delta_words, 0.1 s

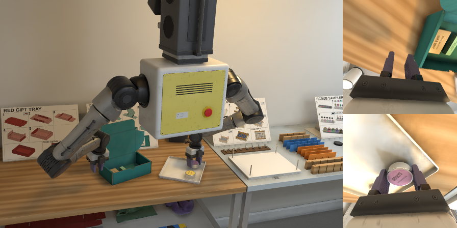R 175 956 1816, 0 100 0, 79 0 61, 54. L -323 877 1575, -13 98 16, 79 1 61, 28. Base. Camera 985, 2 34 94, 100 -5 0

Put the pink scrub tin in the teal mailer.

R left 7 up 37 away 1 tipaway 0 close 10 L right 0 B500500500
